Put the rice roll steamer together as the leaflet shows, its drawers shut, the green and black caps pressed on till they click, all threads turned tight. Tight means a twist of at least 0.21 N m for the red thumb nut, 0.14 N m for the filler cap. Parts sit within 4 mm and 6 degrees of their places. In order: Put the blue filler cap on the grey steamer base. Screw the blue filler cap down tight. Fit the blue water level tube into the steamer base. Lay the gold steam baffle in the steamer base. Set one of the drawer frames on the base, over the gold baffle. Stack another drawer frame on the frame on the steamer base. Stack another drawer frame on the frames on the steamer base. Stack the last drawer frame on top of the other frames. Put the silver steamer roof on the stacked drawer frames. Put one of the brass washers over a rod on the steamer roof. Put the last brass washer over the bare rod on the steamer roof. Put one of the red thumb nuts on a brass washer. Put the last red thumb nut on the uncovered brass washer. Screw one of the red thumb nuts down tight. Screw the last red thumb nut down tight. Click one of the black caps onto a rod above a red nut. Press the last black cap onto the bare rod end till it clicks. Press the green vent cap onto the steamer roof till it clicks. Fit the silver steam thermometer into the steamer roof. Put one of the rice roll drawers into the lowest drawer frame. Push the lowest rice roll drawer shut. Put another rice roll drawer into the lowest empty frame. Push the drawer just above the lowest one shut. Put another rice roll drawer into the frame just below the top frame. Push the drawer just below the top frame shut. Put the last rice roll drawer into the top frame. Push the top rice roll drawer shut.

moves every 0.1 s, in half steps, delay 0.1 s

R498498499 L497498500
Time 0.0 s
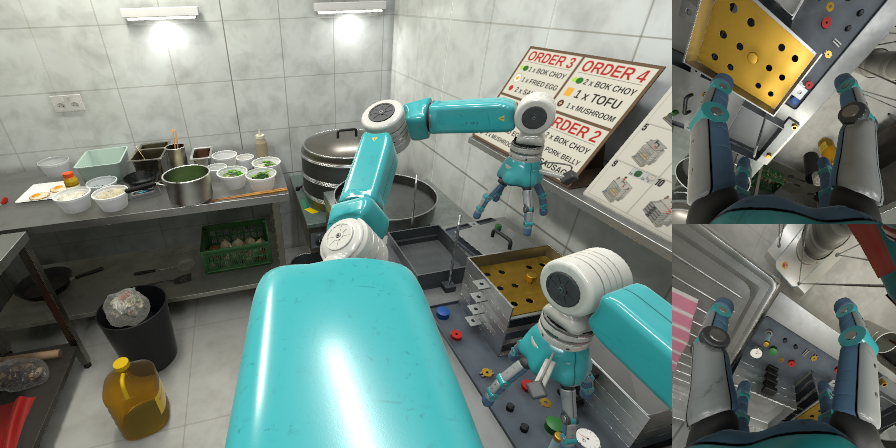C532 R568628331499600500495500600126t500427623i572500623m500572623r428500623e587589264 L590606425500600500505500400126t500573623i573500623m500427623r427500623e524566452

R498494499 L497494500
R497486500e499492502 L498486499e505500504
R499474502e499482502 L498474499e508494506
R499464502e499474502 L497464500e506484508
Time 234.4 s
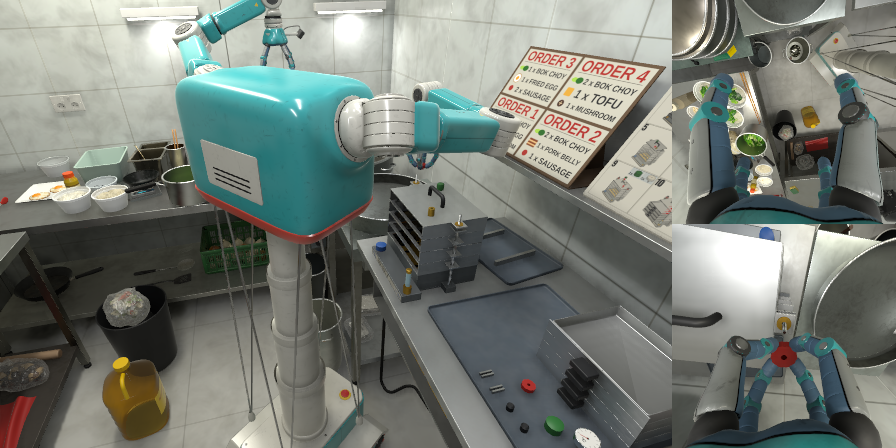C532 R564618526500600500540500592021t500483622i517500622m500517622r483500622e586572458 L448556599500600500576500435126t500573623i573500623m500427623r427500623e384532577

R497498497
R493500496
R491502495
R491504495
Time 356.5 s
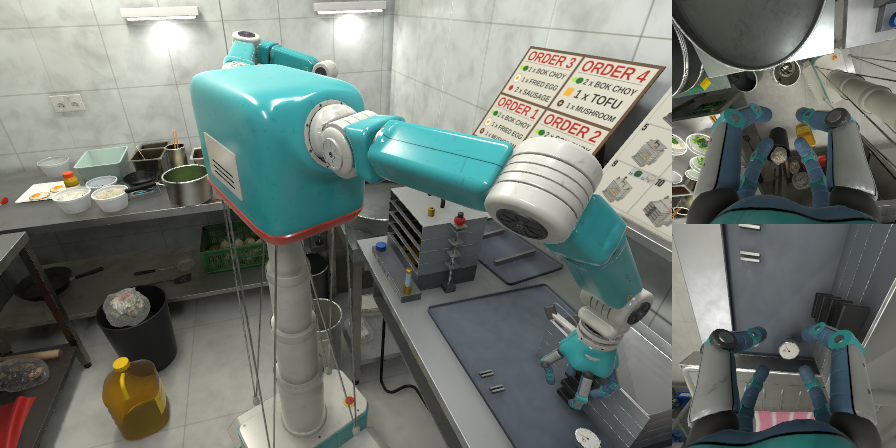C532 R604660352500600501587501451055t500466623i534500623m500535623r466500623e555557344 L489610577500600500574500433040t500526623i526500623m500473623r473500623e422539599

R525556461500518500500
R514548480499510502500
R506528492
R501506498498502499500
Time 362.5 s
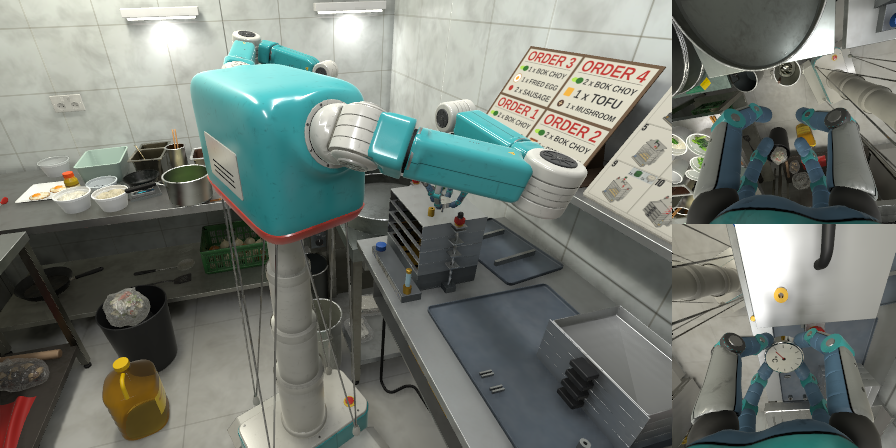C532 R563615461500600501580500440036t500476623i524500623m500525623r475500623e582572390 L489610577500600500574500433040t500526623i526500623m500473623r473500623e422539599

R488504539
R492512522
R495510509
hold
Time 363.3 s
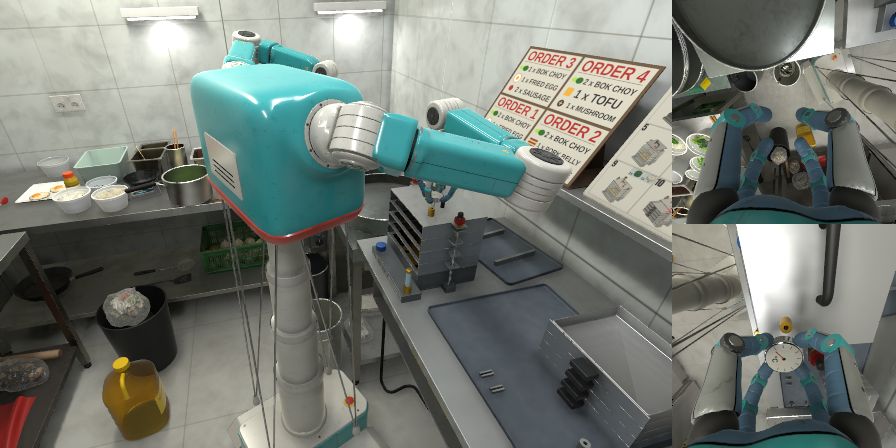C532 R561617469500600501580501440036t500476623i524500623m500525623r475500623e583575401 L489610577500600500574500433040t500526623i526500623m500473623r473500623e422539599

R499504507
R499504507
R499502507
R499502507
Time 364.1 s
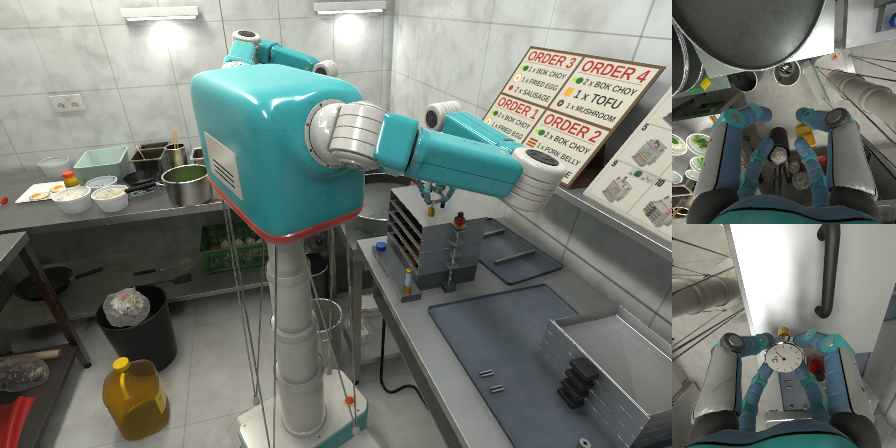C532 R561619472500600501580501440036t500476623i524500623m500525623r475500623e583576404 L489610577500600500574500433040t500526623i526500623m500473623r473500623e422539599

R498506499
R498506499
R498508499
R498508499
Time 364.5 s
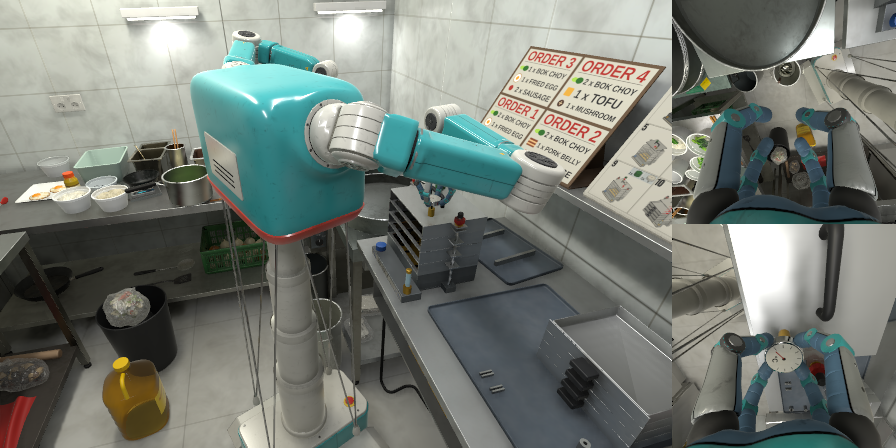C532 R561621472500600501580501440036t500476623i524500623m500525623r475500623e583577404 L489610577500600500574500433040t500526623i526500623m500473623r473500623e422539599

R498506499
R498506499
R498508499i485499494m499484493r517499493
R498508499
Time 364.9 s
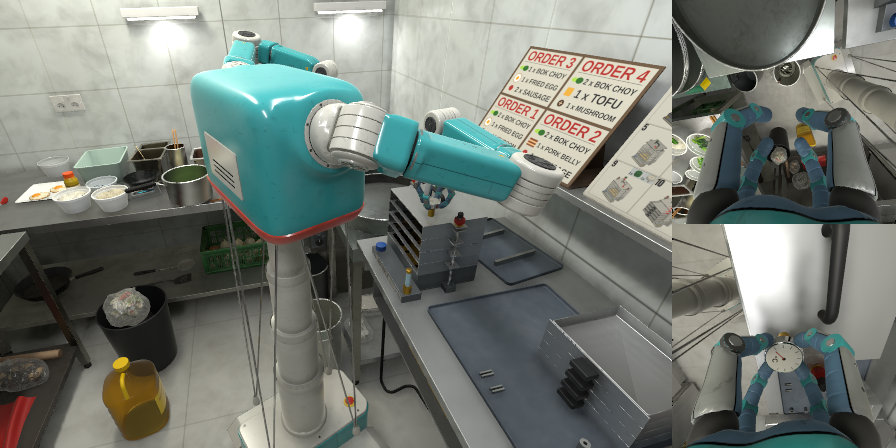C532 R561623472500600501580501440036t500476623i524500623m500525623r475500623e583578404 L489610577500600500574500433040t500526623i526500623m500473623r473500623e422539599

R498506496i485499494m499484493r517499493
R498506496i485499494m499484493r517499493
R497506497i485499494m499484493r517499493
Rt500513495i483499493m499482493r519499492
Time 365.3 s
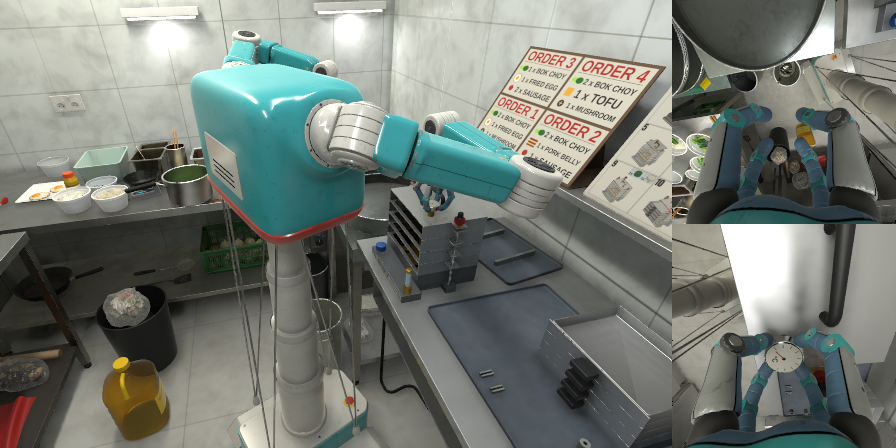C532 R561625472500600501580501440036t500476623i524500623m500525623r475500623e582579403 L489610577500600500574500433040t500526623i526500623m500473623r473500623e422539599

Rt500515493i480499491m499480491r521499490
Rt500516493i478499490m499478490r523499489
Ri478499490m499477490r523499489
R498498499500500500500i478499490m499477490r522499490
Ri478499490m499478490r522499490
R498498499i478499490m499478490r523499489
Ri478499490m499478490r523499489
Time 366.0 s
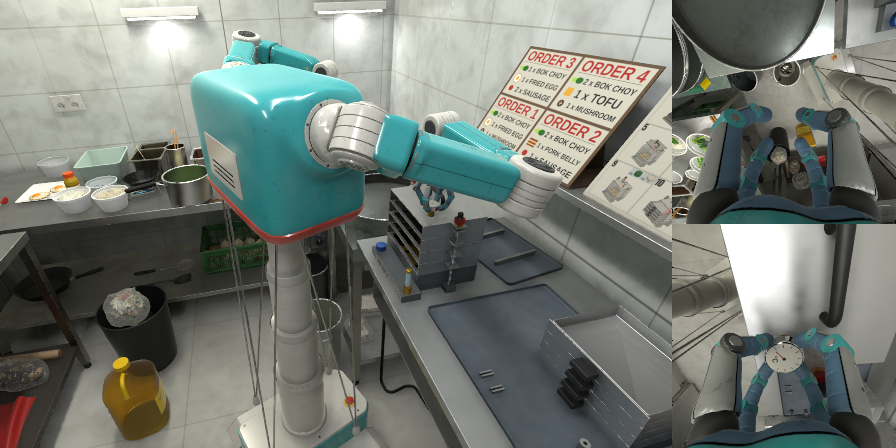C532 R561625472500600501580501440036t500476623i524500623m500525623r475500623e582580403 L489610577500600500574500433040t500526623i526500623m500473623r473500623e422539599

Ri478499490m499478490r523499489
Ri478498490m499478490r523499490
Ri478498490m499478490r522498490
Ri478498490m499478490r522498489
Rt500511495i484499493m499484493r516499493
R498500499t500503499i495500499m500495499r505500499
Rt500499500i501500500m500501500r499500500
R498500496t500498500i502500500m500502500r498500500
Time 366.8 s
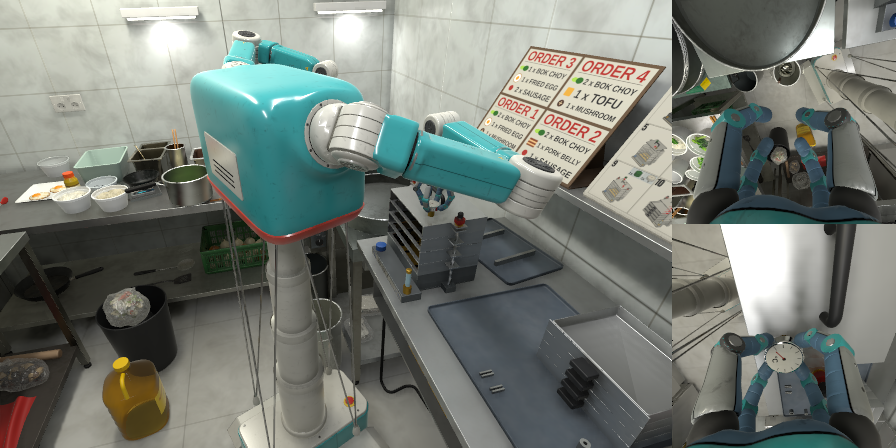C532 R561625472500600501580501440036t500476623i525500623m500525623r475500623e582580403 L489610577500600500574500433040t500526623i526500623m500473623r473500623e422539599

Rt500497500i503500500m500503500r497500500
Rt500496500i504500500m500504500r496500500
Rt500493500i507500500m500506500r494500500
Rr495500500
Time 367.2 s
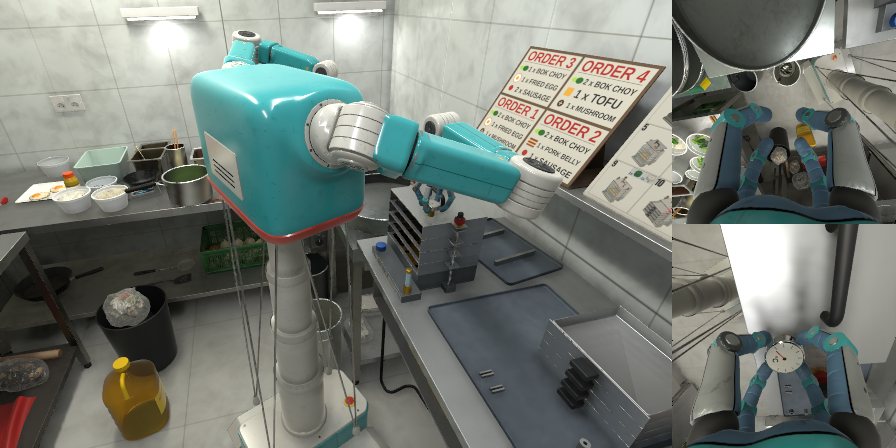C532 R561626472500600501580501440043t500472623i528500623m500529623r472500623e582580403 L490610577500600500574500433040t500526623i526500623m500473623r473500623e422539599

Ri504500500r496500500
hold
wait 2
R498492499
R500470500
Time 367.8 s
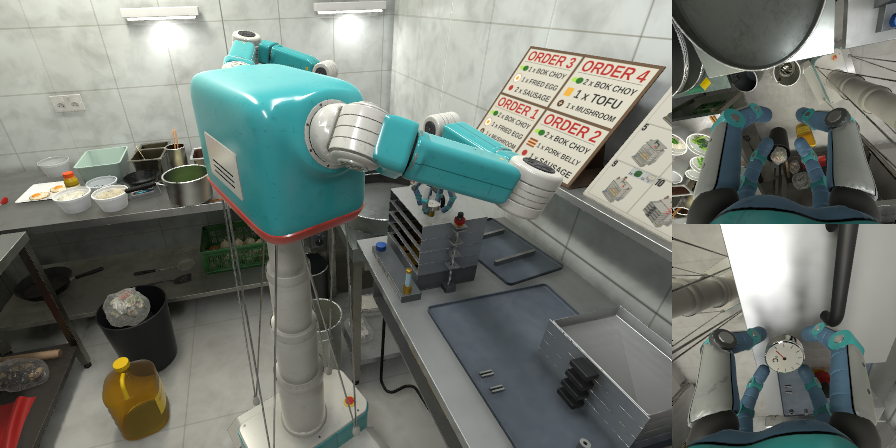C532 R561625472500600501580501440054t500466623i534500623m500533623r466500623e582580403 L489610577500600500574500433040t500526623i526500623m500473623r473500623e422539599

R500444500
R497430500
R498434499e511454509
R498458499e508464506
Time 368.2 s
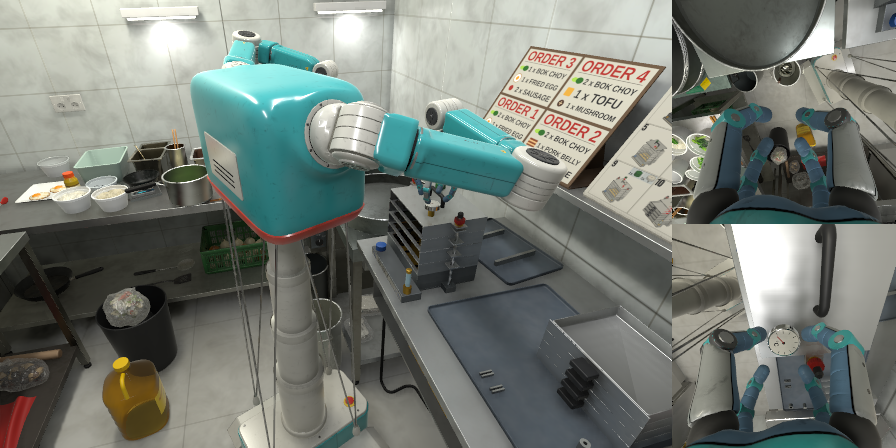C532 R561614472500600502580501440054t500466623i534500623m500533623r466500623e584572405 L489610577500600500574500433040t500526623i526500623m500473623r473500623e422539599

hold
hold
hold
hold
B499500501
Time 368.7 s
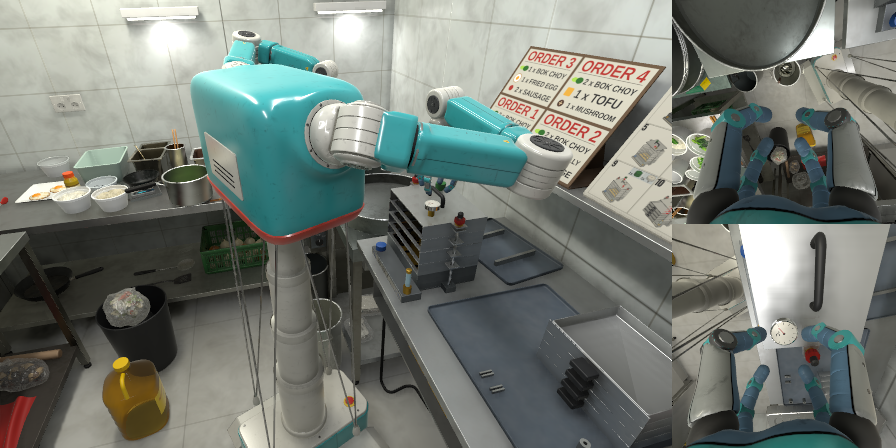C532 R561611472500600501580501440054t500466623i534500623m500533623r466500623e585570405 L490610577500600500574500433040t500526623i526500623m500473623r473500623e422539599

B492500510
B480500526
R493494496 B468499543
L485494493 B458500556
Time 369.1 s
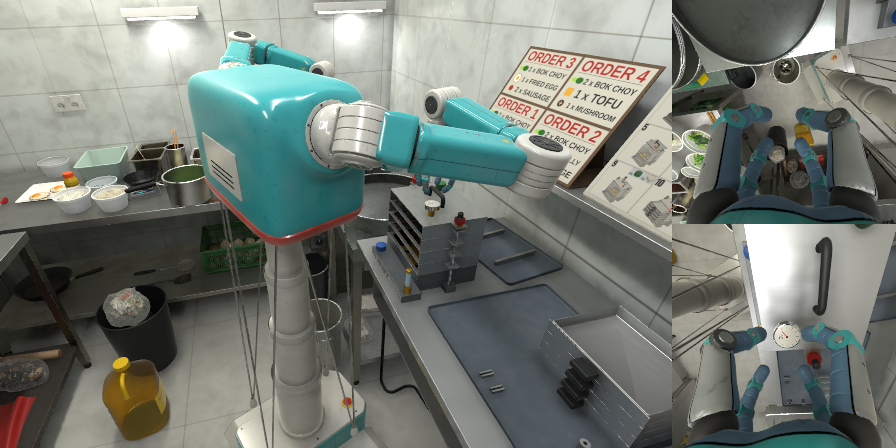C532 R557611473499600501583501444054t500466623i534500623m500533623r466500623e582570408 L480610575499600500578500437040t500526623i526500623m500473623r473500623e406539590

B453501563
R500498500 B451502573
B453502578
L499498502 B460503574
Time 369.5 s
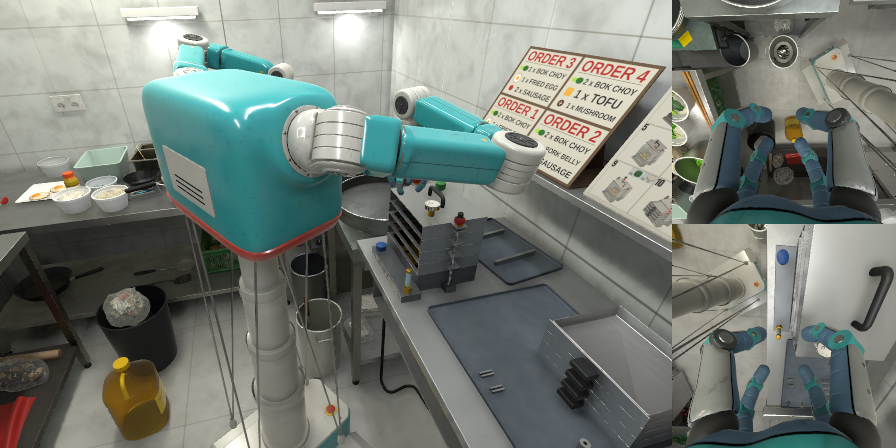C532 R540611473500600501590501455054t500466623i534500623m500533623r466500623e575570411 L450610563500600500585500447040t500526623i526500623m500473623r473500623e381539573

B468504566
B480505555
R503500503
L505502507
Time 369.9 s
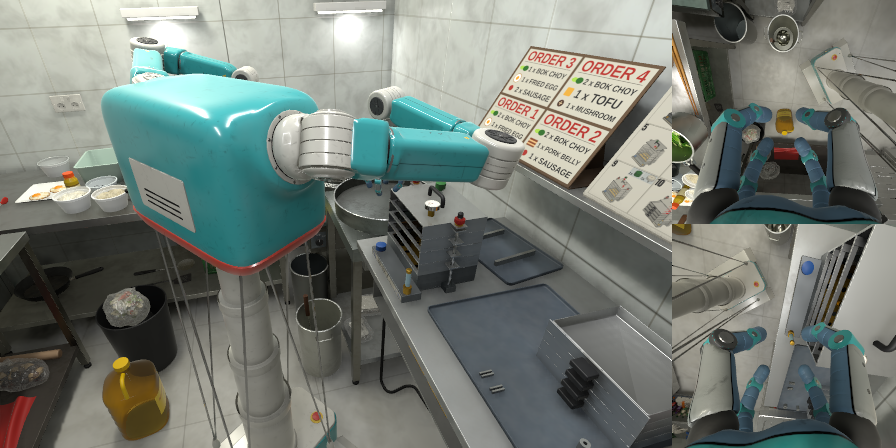C532 R526610473500600502594501467054t500466623i534500623m500533623r466500623e569570417 L426609552500600501591500458040t500526623i526500623m500473623r473500623e356539554

hold
R504498493 L505494494
hold
hold
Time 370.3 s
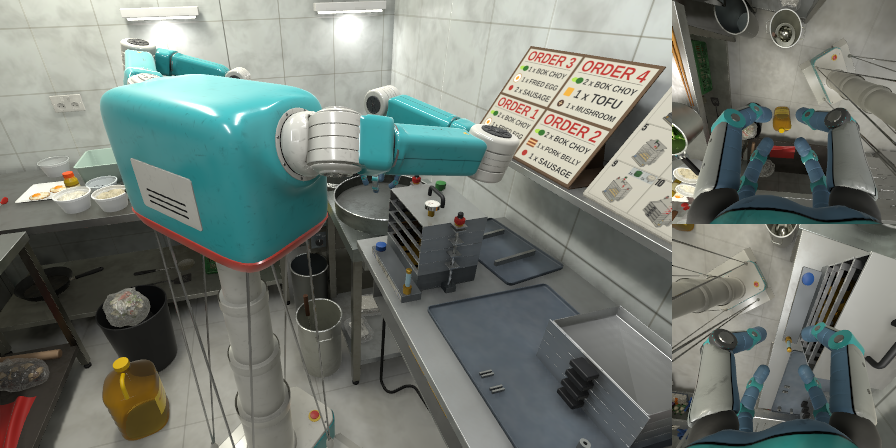C532 R525611478499600501596501471054t500466623i534500623m500533623r466500623e569570422 L423610553500600500592500462040t500526623i526500623m500473623r473500623e351539551

R499498502
L503500503
hold
hold
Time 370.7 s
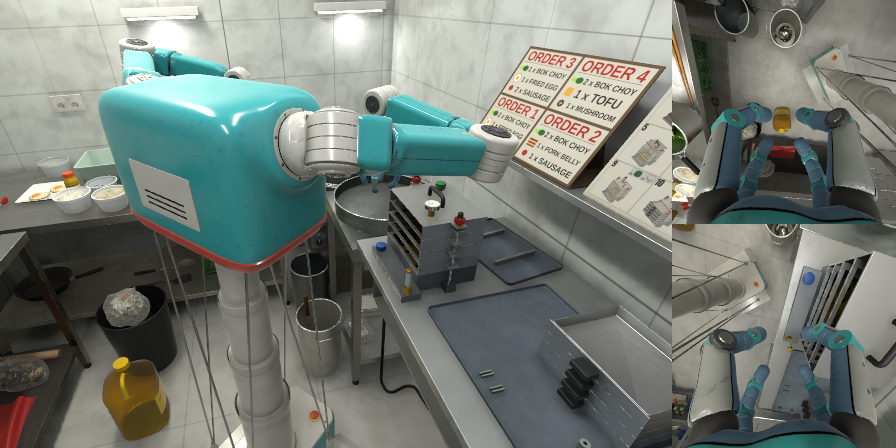C532 R525611478499600501596501471054t500466623i534500623m500533623r466500623e569570422 L422610553500600500592500462040t500526623i526500623m500473623r473500623e351539551

R497500497 L497500497e502510501 B500500500
R500512500e499522502 L500512500e495542503
R500530500e497544500 L500528500e492574504
R498540499e497552500 L498540499e492584504
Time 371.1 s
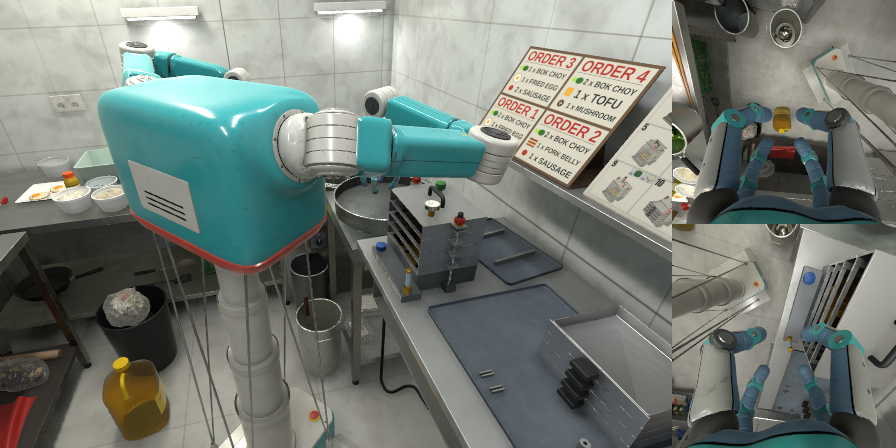C532 R525612477500600501596501471054t500466623i534500623m500533623r466500623e569572422 L422611552500600500592500462040t500526623i526500623m500473623r473500623e351543551

R498542499e497554500 L498542499e495582503
R498534499e499550502 L498536499e496578502
R498520499e497536503 L498522499e497564500
Re499518502 Le499538502
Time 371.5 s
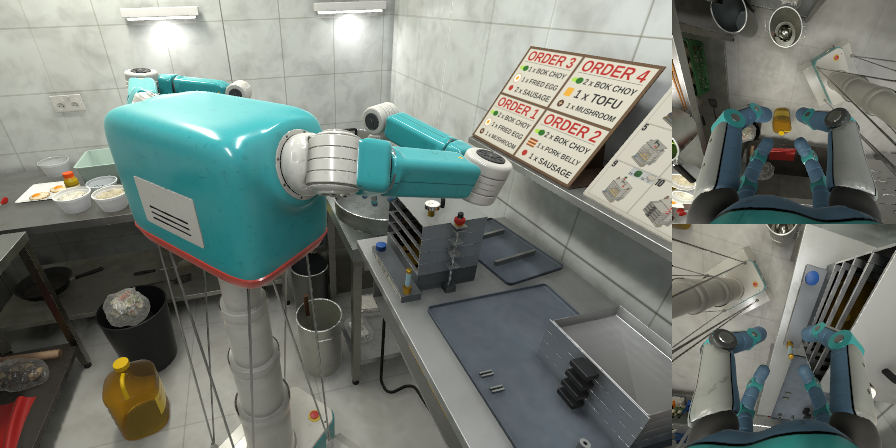C532 R525621477499600501596501471054t500466623i534500623m500533623r466500623e569584422 L422620553500600500592500462040t500526623i526500623m500473623r473500623e350561551

hold
hold
R500500497
hold
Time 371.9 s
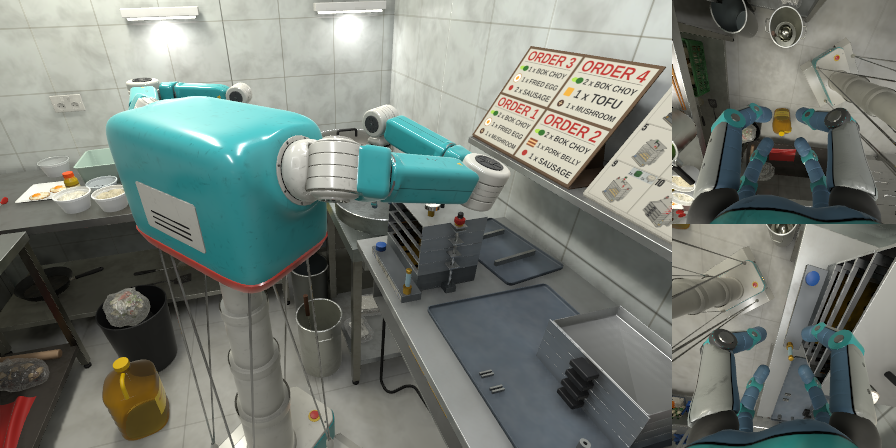C532 R525622477500600501596501471054t500466623i534500623m500533623r466500623e568586422 L422622553500600500592500462040t500526623i526500623m500473623r473500623e349566551

R508500488500494500500t500498500i502500500m500502500r498500500e507488485
R523500467500484500500e520470454
R541500443501472498500m500502500e524466426 L500496497
R556502424501462498500
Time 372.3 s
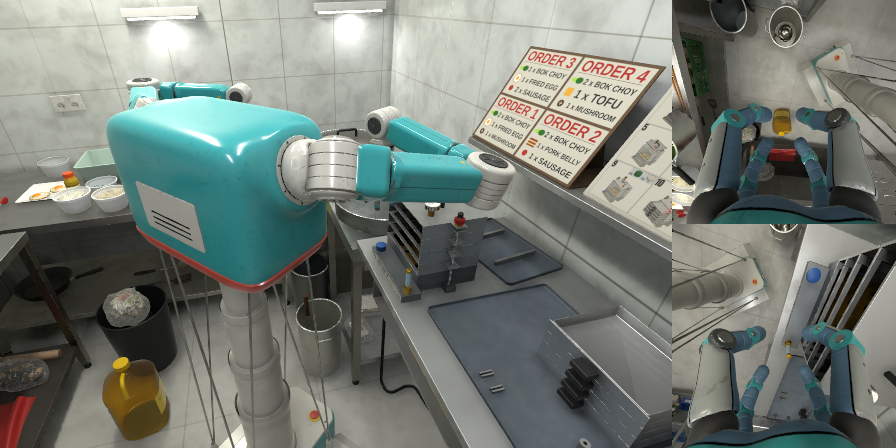C532 R527623474500600501597501476056t500465623i535500623m500534623r465500623e570583418 L422622553500600500592500462040t500526623i526500623m500473623r473500623e349566551

R567506412500454500500
R576510401500448500500
R579514397498446499500e489452352
R584518395500444497500e473440359
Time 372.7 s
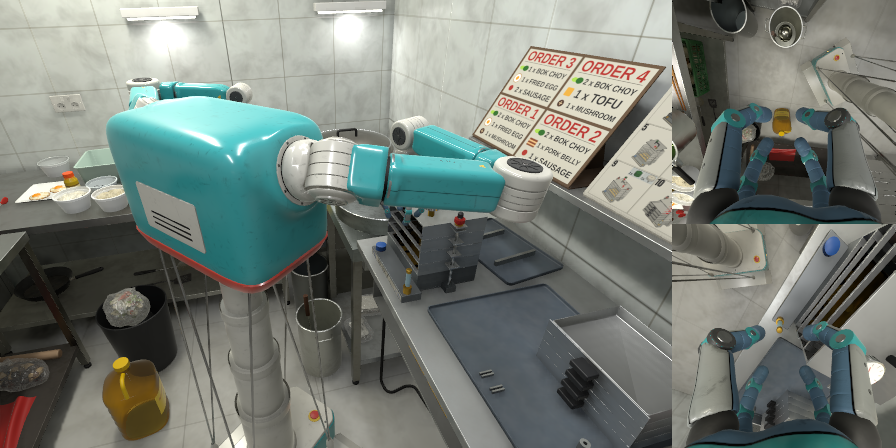C532 R541624456499600502600500509058t500464623i536500623m500535623r465500623e574575391 L422622553500600500592500462040t500526623i526500623m500473623r473500623e349566551

R584520398500444497500
R585522399498444499500
R585526399498444499500
R585526399498444499500
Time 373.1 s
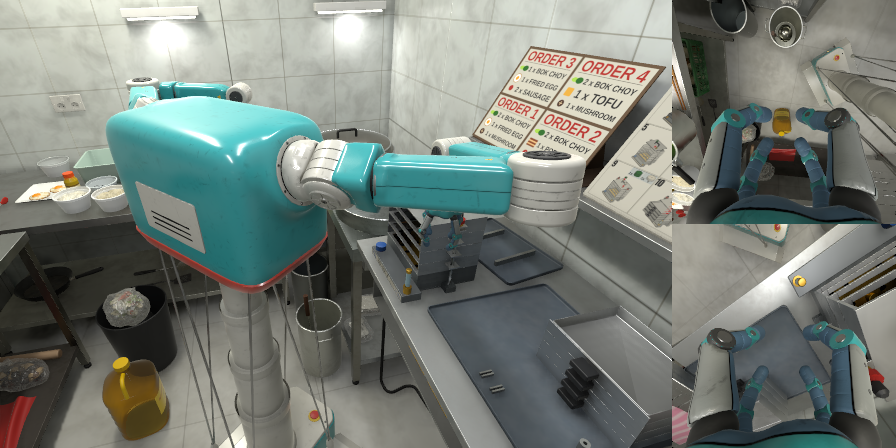C532 R562630431500600501585500553058t500464623i536500623m500535623r464500623e563554360 L422621552500600500592500462040t500526623i526500623m500473623r473500623e349566551

R584526401498444499500
R585526399500444500500
R584526401500444500500
R585528399500442497500
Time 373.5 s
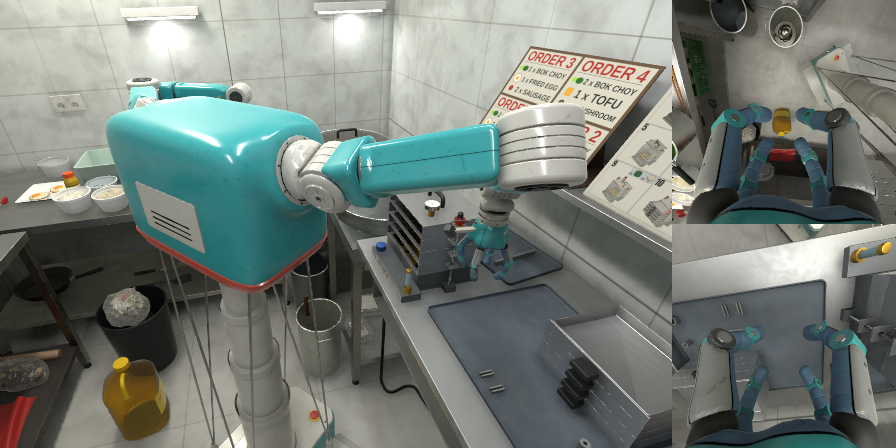C532 R578635412499600501560500580058t500464623i536500623m500535623r464500623e557543355 L422622553500600500592500462040t500526623i526500623m500473623r473500623e349566551

R584528401500442497500
R584528401498444499500
R580530403497444500500
R576528407498446499500
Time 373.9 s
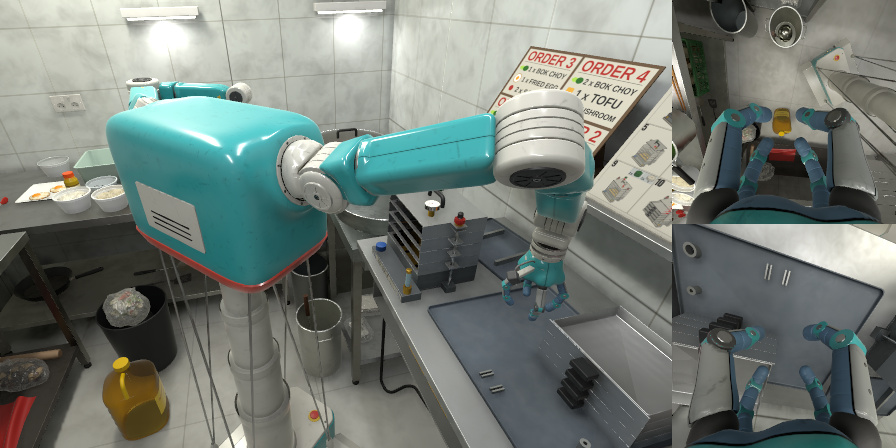C532 R600643388500600501517499598058t500464623i536500623m500535623r464500623e556544354 L422621553500600500592500462040t500526623i526500623m500473623r473500623e349566551

R569526419498452499500
R557522433498460499500
R541522448498470499500
R527526465498480499500
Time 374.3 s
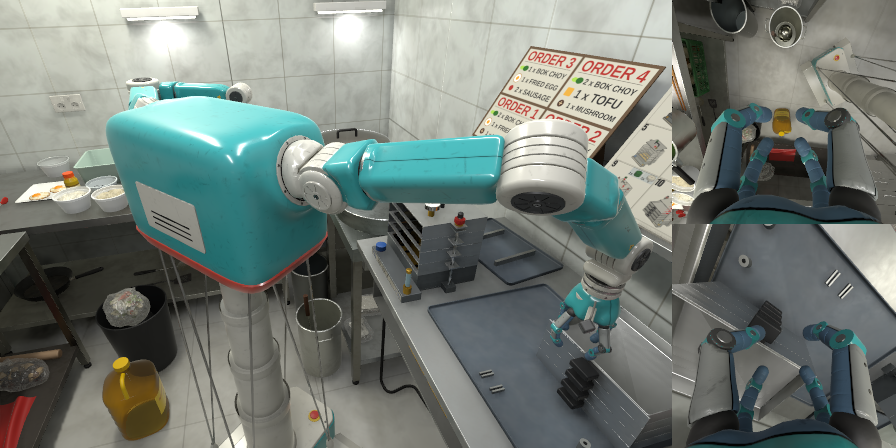C532 R613648374500600501487499599058t500464623i536500623m500535623r464500623e559551354 L422621552500600500592500462040t500526623i526500623m500473623r473500623e349566551

R514522480498490499500
hold
R501500498
hold
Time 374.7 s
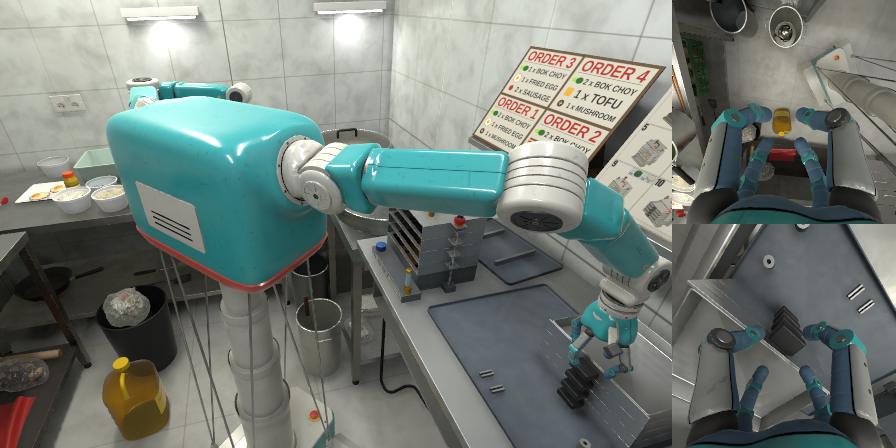C532 R617652369500600500478500598058t500464623i536500623m500535623r464500623e560556354 L422621552500600500592500462040t500526623i526500623m500473623r473500623e349566551

hold
hold
R496514505502498501500
R495530509
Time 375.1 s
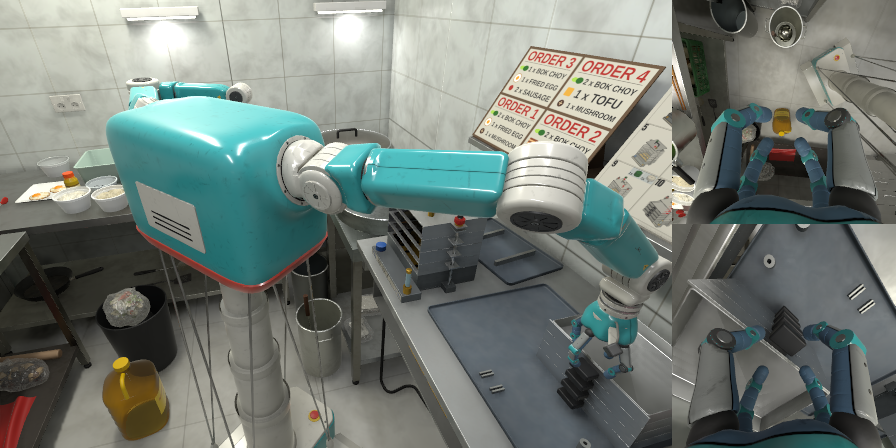C532 R617652369500600500478500598058t500464623i536500623m500535623r464500623e560557354 L422621552500600500592500462040t500526623i526500623m500473623r473500623e349566551

R495538506499498502500
R499534502
R500520500
hold
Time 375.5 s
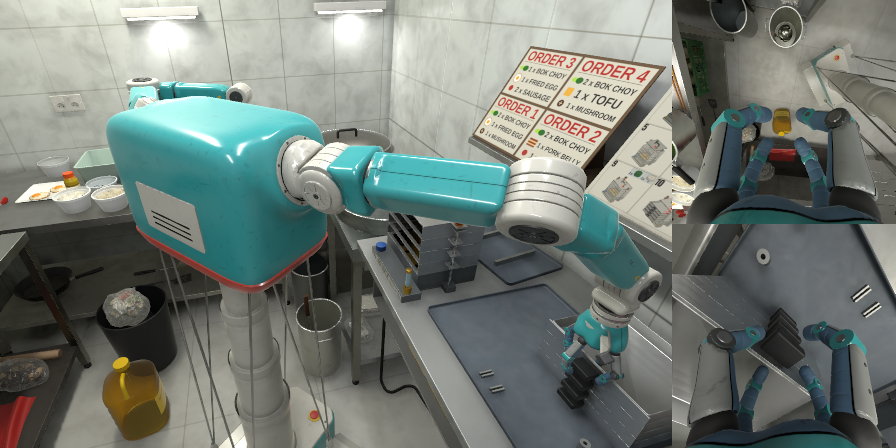C532 R616660370499600500477500597058t500464623i536500623m500535623r464500623e562563355 L422621553500600500592500462040t500526623i526500623m500473623r473500623e349566551

hold
hold
Rt500505500i495500500m500495500r505500500
hold
Rt500505500i495500500r505500500
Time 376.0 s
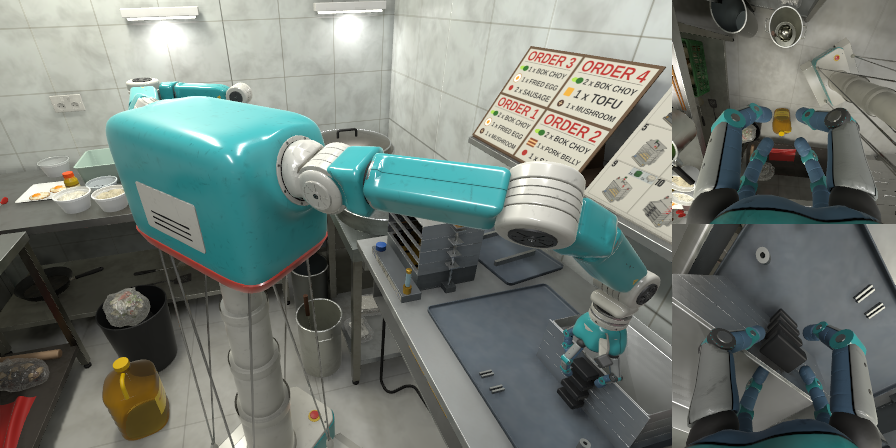C532 R616661370499600500477500597054t500467623i534500623m500534623r466500623e562563355 L422621553500600500592500462040t500526623i526500623m500473623r473500623e349566551

Rt500505500i495500500m500495500r505500500
Rt500505500i495500500m500495500r505500500
Rt500499500i495500500r505500500
Rt500498500i495500500m500495500r505500500
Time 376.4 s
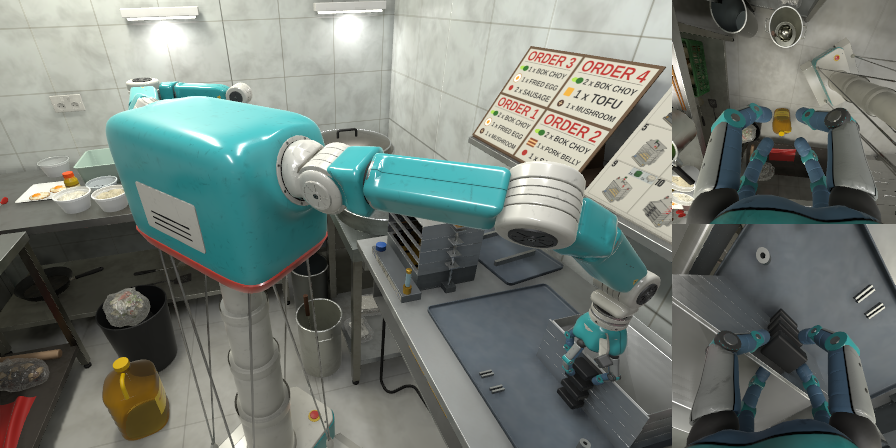C532 R616661370499600500477500597044t500471623i529500623m500529623r471500623e562563355 L422621552500600500592500462040t500526623i526500623m500473623r473500623e349566551

Ri495500500m500500501r505500500
R498498499i495500500m500501500r505500500
Ri495500500m500501500r501500500
Ri495500500
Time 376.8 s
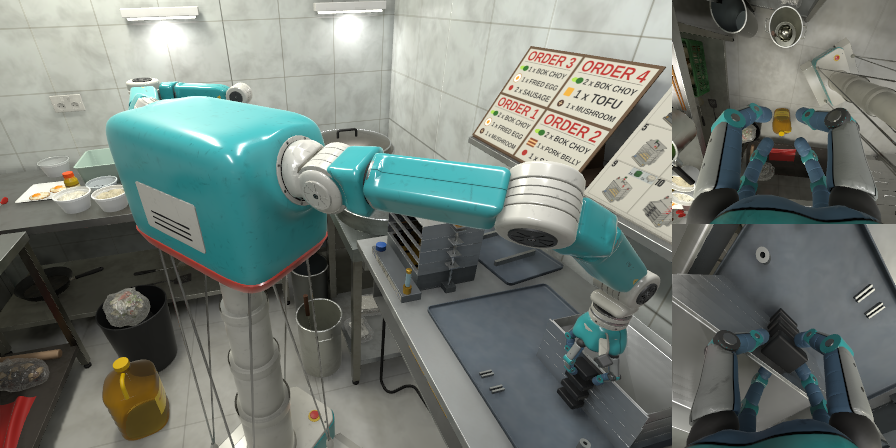C532 R616661370499600500477500597045t500469623i523500623m500527624r476500623e562563355 L422622553500600500592500462040t500526623i526500623m500473623r473500623e349566551

Rt500513496i483500492m500481493r518500492
Rt500525488i467500478m500465479r535500478
Rt500532480i459500464m500457466r544500464
Rt500531481i460500465m500458467r543500465
Rt500530482i460500466m500459468r542500466
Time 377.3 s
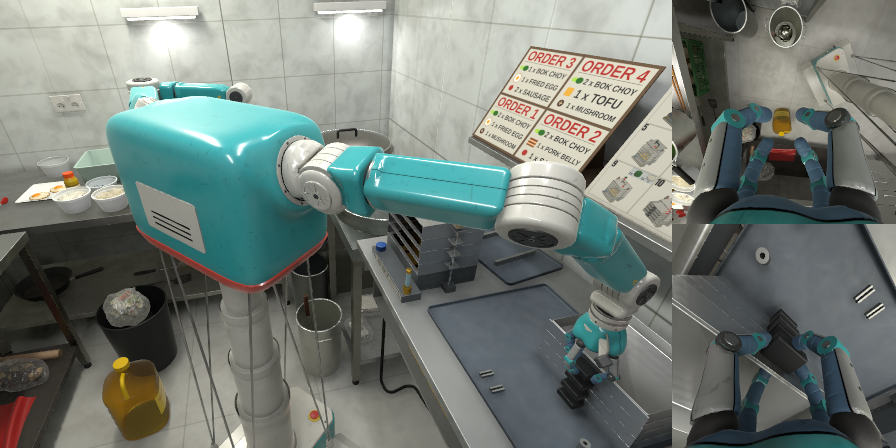C532 R616661370499600500477500597037t500474622i520500622m500524622r477500622e562563355 L422621552500600500592500462040t500526623i526500623m500473623r473500623e349566551

Rm500459469
hold
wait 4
R500476500
R500456500
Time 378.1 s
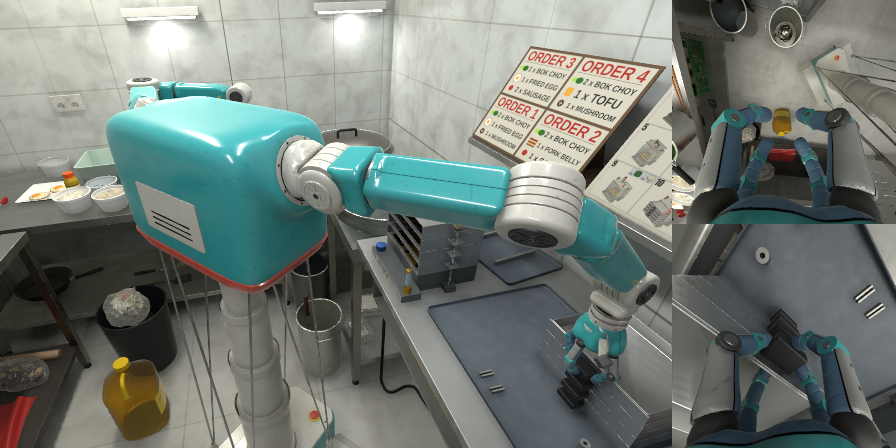C532 R616661370499600500477500597037t500474622i520500622m500524622r477500622e562563355 L422621552500600500592500462040t500526623i526500623m500473623r473500623e349566551

R493454505
R487460512501500498500i461500468
R475460526
R462456539501502496500
